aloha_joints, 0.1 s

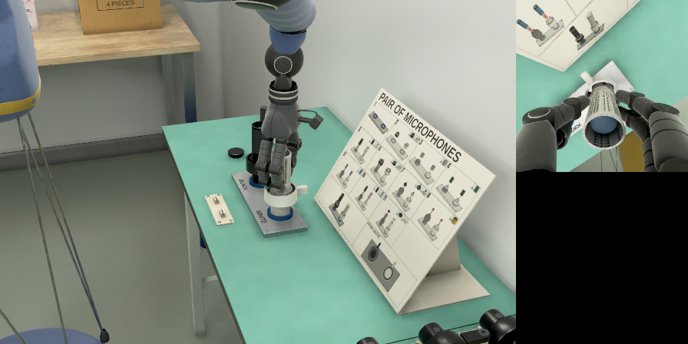R joints 98 53 -119 118 -68 -6 -68, 626 -321 909, -1 1 -100, -75 -66 0, 43, tips 0 -33 177, 15 32 178, -15 32 178. Torso joints 796. Base. Camera 138 -1417 1576, 32 82 -48, 93 -37 0
[1.715, 0.923, -2.081, 2.063, -1.179, -0.103, -1.195, 0.28, 0.000, -0.033, 0.177, 0.015, 0.032, 0.178, -0.015, 0.032, 0.178, 0.796, 0.000, 0.000, 0.000]

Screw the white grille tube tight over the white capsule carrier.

[1.736, 0.913, -2.112, 2.064, -1.162, -0.095, -1.591, 0.28, 0.000, -0.033, 0.177, 0.015, 0.032, 0.178, -0.015, 0.032, 0.178, 0.797, 0.000, 0.000, 0.000]
